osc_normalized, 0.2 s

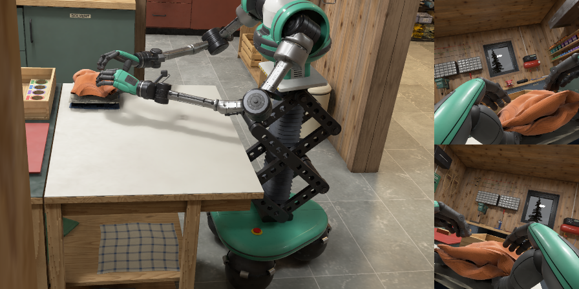R 679 -61 87, 66 52 -54, 65 -2 76, 52, tips 15 10 124, 21 77 125, 4 77 125, -12 78 122, -28 80 109. L 688 51 84, 62 -58 -54, -65 2 -76, 50, tips 16 -12 124, 21 -77 126, 4 -77 125, -12 -77 121, -28 -79 109. Base. Camera 786 1981 855, -23 -86 -46, -97 22 9

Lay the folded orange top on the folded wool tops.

[0.000, 0.000, 0.000, 0.000, 0.000, 0.000, 0.02, 0.001, 0.027, 0.000, 0.000, 0.000, 0.000, 0.000, 0.000, 0.000, 0.000, 0.000, 0.000, 0.000, 0.000, 0.000, 0.009, 0.000, 0.010, 0.000, 0.000, 0.000, -0.08, -0.007, -0.010, 0.002, 0.000, 0.000, 0.000, 0.000, 0.000, 0.000, 0.000, 0.000, 0.000, 0.000, 0.000, 0.000, 0.000, 0.000, 0.000]
